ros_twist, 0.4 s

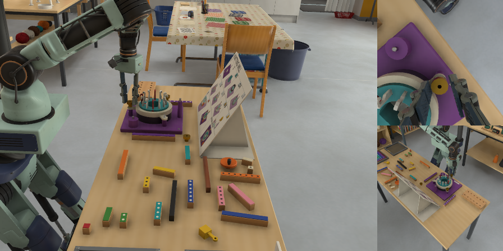R 280 361 92, 0 0 -100, -92 39 0, 33. Base. Camera 497 -1003 686, 2 89 -46, 100 0 4

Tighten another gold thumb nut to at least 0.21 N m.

twist: {linear: {x: 0.000, y: -0.001, z: -0.002}, angular: {x: 0.00, y: 0.00, z: 0.06}}
gripper: {position: 0.017}
cmd_vel: {linear: {x: 0.000, y: 0.000}, angular: {z: 0.000}}
